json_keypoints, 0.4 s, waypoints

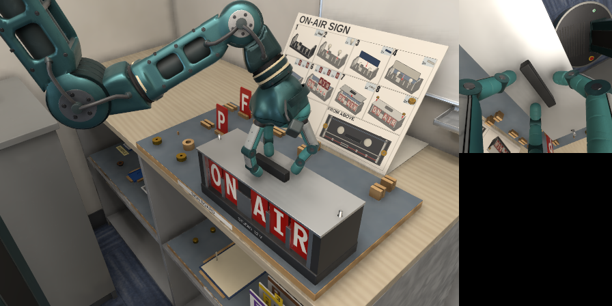R 454 -104 155, -7 1 -100, -73 68 6, 59, tips 0 -40 152, 32 18 153, -32 18 153. Base. Camera 213 -598 555, 25 78 -57, 94 -34 -6
{"arm": {"points": [462.2, -105.9, 274.7, 482.9, -131.2, 152.6, 424.9, -77.6, 157.3], "thumb": [0.0, -39.6, 152.5], "index": [32.0, 18.5, 152.6], "middle": [-32.0, 18.5, 152.6]}, "base": [0.0, 0.0, 0.000]}

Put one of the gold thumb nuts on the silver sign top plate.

{"arm": {"points": [412.4, -50.3, 296.5, 459.2, -75.6, 182.2, 398.2, -29.0, 173.1], "thumb": [0.0, -36.5, 152.7], "index": [32.2, 18.8, 151.9], "middle": [-31.4, 18.8, 152.7]}, "base": [0.2, 0.0, 0.000]}
